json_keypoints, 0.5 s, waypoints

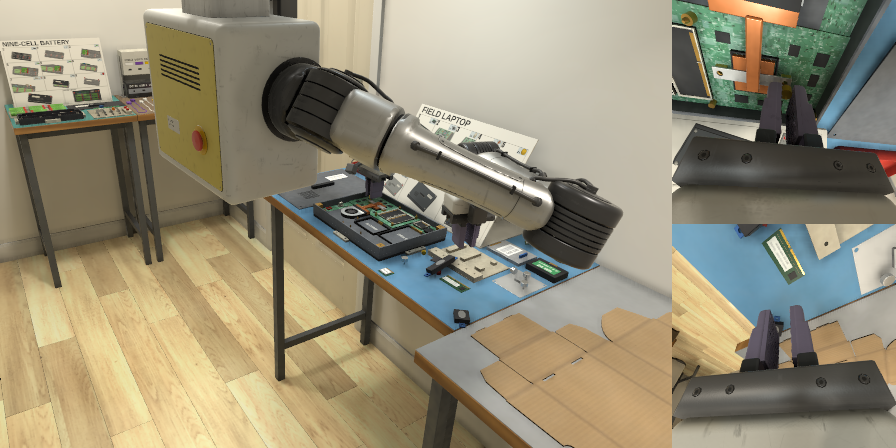R 393 -252 126, 0 1 -100, 91 -42 0, 15. L 527 172 53, 0 0 -100, 8 100 0, 9. Base. Camera -433 -840 624, 57 70 -44, 79 -62 3
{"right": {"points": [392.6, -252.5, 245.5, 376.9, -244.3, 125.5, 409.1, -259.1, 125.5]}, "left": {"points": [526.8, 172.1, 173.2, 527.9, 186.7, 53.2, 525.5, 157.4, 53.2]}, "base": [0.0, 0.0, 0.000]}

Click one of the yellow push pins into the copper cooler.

{"right": {"points": [393.4, -251.8, 244.9, 377.6, -243.9, 124.8, 409.8, -258.8, 124.9]}, "left": {"points": [526.7, 171.3, 167.6, 527.3, 181.2, 47.6, 525.8, 161.2, 47.6]}, "base": [0.0, -0.1, 0.000]}
